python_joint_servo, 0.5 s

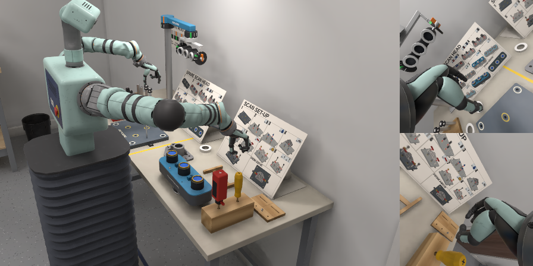R joints 63 93 -75 112 70 -59 71, 475 -426 1028, -2 -17 -99, 100 -9 0, 9, tips 14 24 91, 14 55 92, 6 37 62. L joints 48 88 -42 126 86 -76 74, 442 299 1091, 0 1 -100, -100 9 0, 40, tips 13 -3 105, 13 -75 105, 6 -37 62. Torso joints 330. Base. Camera -284 -1411 1746, 45 77 -46, 86 -50 1
right.servo_j([1.096, 1.625, -1.308, 1.950, 1.230, -1.035, 1.231])
right.gripper.move(0.009)
right.move_thumb(0.014, 0.024, 0.091)
right.move_index(0.014, 0.055, 0.092)
right.move_middle(0.006, 0.037, 0.062)
left.servo_j([0.833, 1.532, -0.726, 2.206, 1.494, -1.329, 1.293])
left.gripper.move(0.040)
left.move_thumb(0.013, -0.003, 0.105)
left.move_index(0.013, -0.075, 0.105)
left.move_middle(0.006, -0.037, 0.062)
torso.move(0.330)
base.move(0.000, 0.000, 0.000)

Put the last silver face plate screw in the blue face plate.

right.servo_j([1.122, 1.393, -1.392, 1.554, 1.277, -1.364, 1.677])
right.move_middle(0.005, 0.037, 0.062)
left.servo_j([0.834, 1.533, -0.725, 2.207, 1.496, -1.330, 1.294])
left.move_thumb(0.013, -0.004, 0.105)
